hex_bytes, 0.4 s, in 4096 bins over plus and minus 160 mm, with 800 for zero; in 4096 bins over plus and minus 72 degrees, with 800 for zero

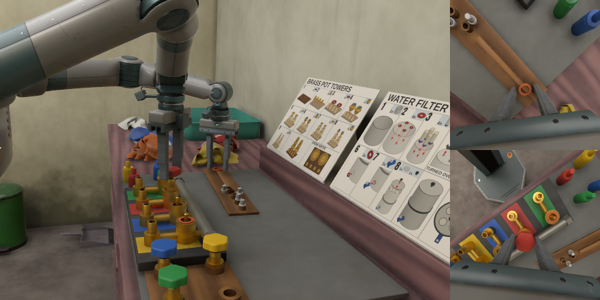R -130 328 1022, 0 100 0, 44 0 90, 50. L -10 414 1380, 0 100 0, -93 0 36, 48. Base. Camera 1277, 1 25 97, 100 -4 0

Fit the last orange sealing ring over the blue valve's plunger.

8037F98018008008008038047FE801800800800C57800800800
